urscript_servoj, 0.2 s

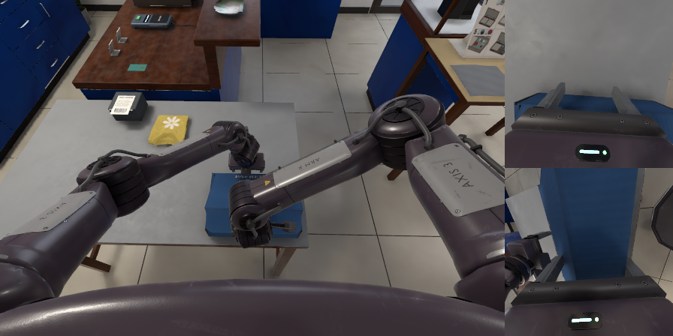R joints 77 5 -121 104 -67 -51 101, 389 -3 130, 51 0 -86, -86 1 -51, 98. L joints 55 7 -80 50 -51 -38 -67, 585 18 64, 30 -1 -95, -2 -100 0, 90. Torso joints 914. Base. Head 0 57. Camera 127 0 791, 54 0 -84, 0 -100 0
servoj([1.3438, 0.0940, -2.1171, 1.8119, -1.1649, -0.8871, 1.7651]) # right
rq_move(28) # right
servoj([0.9585, 0.1142, -1.3943, 0.8720, -0.8883, -0.6553, -1.1667]) # left
rq_move(47) # left
set_torso([0.914])
set_base([0.000, 0.000, 0.0000])
set_head([-0.0015, 0.9997])

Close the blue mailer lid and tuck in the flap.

servoj([1.3467, 0.1077, -2.1015, 1.8240, -1.1631, -0.8259, 1.7504]) # right
rq_move(38) # right
servoj([0.9589, 0.1130, -1.3945, 0.8699, -0.8877, -0.6547, -1.1676]) # left
set_base([0.000, 0.000, 0.0001])
